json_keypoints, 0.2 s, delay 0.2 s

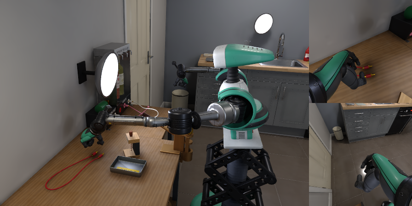R 434 -567 120, 48 -22 -85, -58 -80 -12, 12, tips 17 28 106, 17 66 108, 7 43 74, -10 40 66, -21 39 59. L 689 361 81, -9 -36 -93, -100 5 8, 12, tips 18 -28 107, 17 -66 107, 6 -43 74, -10 -40 66, -21 -39 60. Base. Camera 164 1324 720, 22 -90 -37, -97 -24 2
{"right": {"points": [376.4, -539.6, 222.0, 443.4, -553.8, 122.2, 425.0, -579.2, 118.5], "thumb": [17.1, 28.0, 106.2], "index": [17.5, 66.1, 107.5], "middle": [6.5, 43.2, 74.5], "ring": [-9.9, 39.9, 66.1], "little": [-21.2, 39.5, 59.0]}, "left": {"points": [699.2, 404.2, 192.3, 672.5, 361.8, 82.1, 704.6, 360.2, 79.6], "thumb": [17.6, -27.6, 106.6], "index": [17.5, -66.4, 107.4], "middle": [6.4, -43.5, 73.8], "ring": [-9.7, -40.4, 66.2], "little": [-21.5, -38.6, 59.5]}, "base": [0.0, 0.0, 0.000]}

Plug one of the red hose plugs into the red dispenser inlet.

{"right": {"points": [376.4, -539.8, 221.9, 443.5, -553.9, 122.1, 424.9, -579.6, 118.3], "thumb": [17.0, 28.0, 106.2], "index": [17.1, 66.1, 107.4], "middle": [6.5, 43.2, 75.0], "little": [-20.9, 39.5, 59.2]}, "left": {"points": [690.6, 422.4, 159.4, 667.4, 387.5, 45.8, 699.1, 380.7, 46.0], "index": [17.5, -66.3, 107.4], "middle": [6.4, -43.5, 74.0], "ring": [-9.7, -40.4, 66.1], "little": [-20.9, -38.7, 58.9]}, "base": [0.0, 0.1, 0.000]}
